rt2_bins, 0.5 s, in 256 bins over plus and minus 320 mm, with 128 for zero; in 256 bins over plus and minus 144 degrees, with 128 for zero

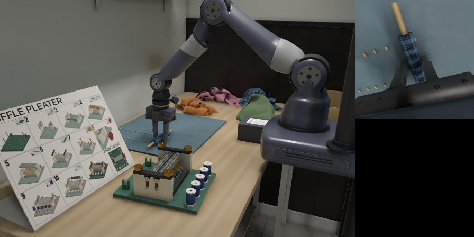R 588 8 29, 0 0 -100, -100 0 0, 33. Base. Camera 5 1119 510, 40 -87 -31, -91 -42 2

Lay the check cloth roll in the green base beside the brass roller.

0 128 129 133 128 128 128 254 128 128 128
